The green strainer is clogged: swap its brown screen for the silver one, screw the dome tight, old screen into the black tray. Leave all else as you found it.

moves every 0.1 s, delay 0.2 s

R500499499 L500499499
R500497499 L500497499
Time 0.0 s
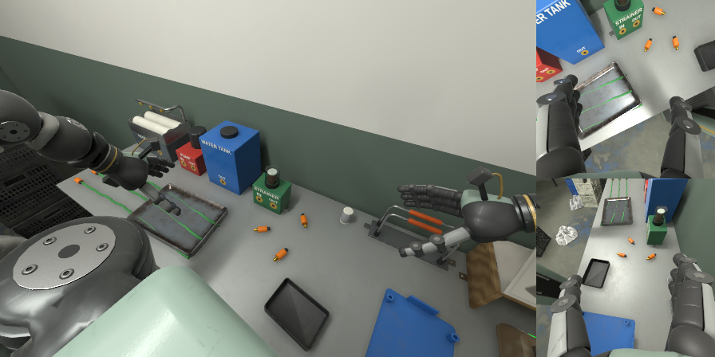C543 R572590314428559536544499590126t500425645i523574647m500574647r477574647e631570217 L434600348540585534545514412126t500576645i523426647m500426647r477426647e372539256 E538543

R500491498e500491500 L500490498e500491501
R500482498e500483500 L500482498e500482501
R500476498e500478501 L500476498e500478501
R500475498e500478501 L500474498e500478501
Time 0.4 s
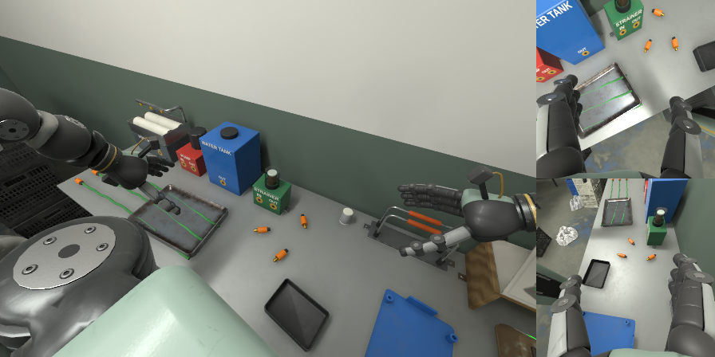C543 R572589313428559536544499590126t500425645i523574647m500574647r477574647e631571217 L434600348539585534545514412126t500576645i523426647m500426647r477426647e371540256 E538543

R500476499e500478501 L500476499e500478501
R500478499e500479501 L500479499e500479501
R500481499e500481500 L500481499e500481501
R500481499e500482500 L500481499e500483501
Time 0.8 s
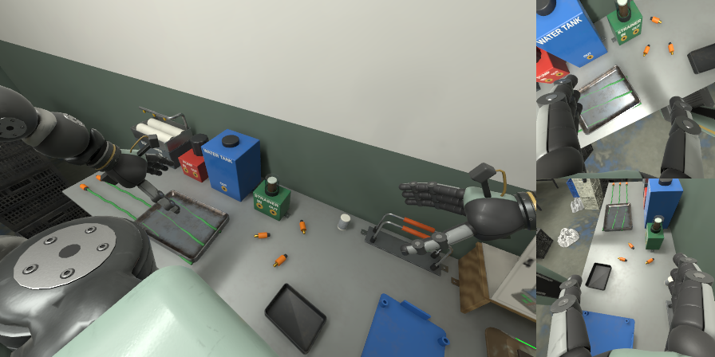C543 R573588314428559536544499590126t500425645i523574647m500574647r477574647e631570218 L434598348539585534545514412126t500576645i523426647m500426647r477426647e372539256 E538543

R500483498e500484500 L500483499e500484501
R500488498e499487500 L500488498e499486501
Re499492499 Le499491501
hold
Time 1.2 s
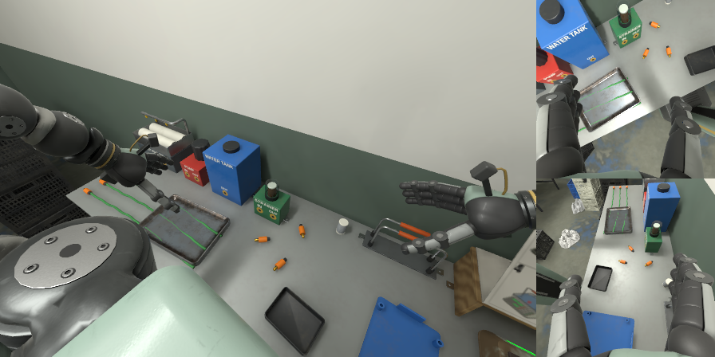C543 R573587314428559536544499590126t500425645i523574647m500574647r477574647e631569218 L434598348539585534545514412126t500576645i523426647m500426647r477426647e372539256 E538543

hold
hold
hold
B501502502
